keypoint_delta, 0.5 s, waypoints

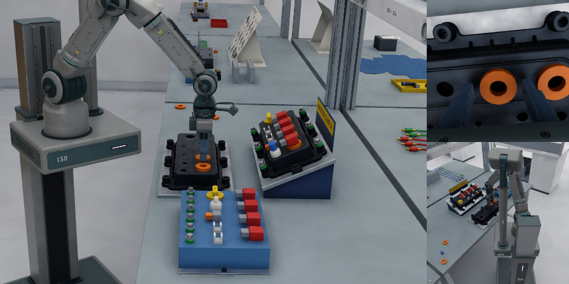R -9 696 1714, -1 100 0, 2 0 -100, 57. Base. Camera 780, 1 36 93, 100 -3 0

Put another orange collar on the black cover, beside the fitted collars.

R505475592500500511501500489 B500500500
